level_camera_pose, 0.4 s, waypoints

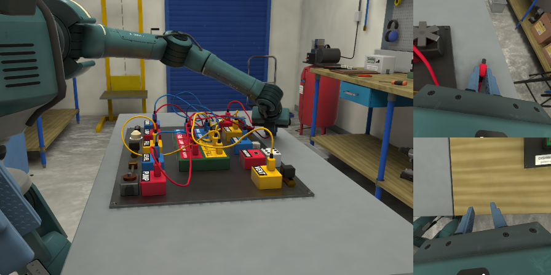R -130 134 228, 40 91 13, 30 0 -95, 36. L 214 320 1199, 17 67 72, 97 0 -23, 14. Base. Camera 336, 0 27 96, 100 0 0
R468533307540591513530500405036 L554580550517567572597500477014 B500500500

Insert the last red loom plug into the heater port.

L551556543506589546599501486000
